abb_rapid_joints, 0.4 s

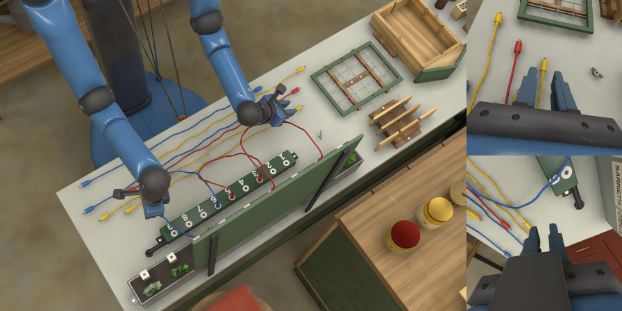R joints -1 23 87 -9 -111 -72, 558 -240 128, -4 -15 -99, 94 -34 2, 18. L joints -9 9 79 -49 -96 -83, 485 319 57, 0 76 -64, 100 0 0, 26. Torso joints 757. Base. Camera 997 -348 1620, -28 25 -93, 56 83 6
T_ROB_R: MoveAbsJ [-1.2,22.6,86.5,-9.3,-111.1,-72.4], vmax, fine, tool0;
T_ROB_R: g_MoveTo 18.1;
T_ROB_L: MoveAbsJ [-9.4,9.0,79.0,-49.4,-95.7,-82.5], vmax, fine, tool0;
T_ROB_L: g_MoveTo 25.6;
Set_torso [756.8];
Set_base [0.0,0.0,0.0];

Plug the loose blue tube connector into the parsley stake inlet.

T_ROB_R: MoveAbsJ [2.7,23.7,83.9,5.0,-103.8,-62.1], vmax, fine, tool0;
Set_base [0.1,0.1,0.0];
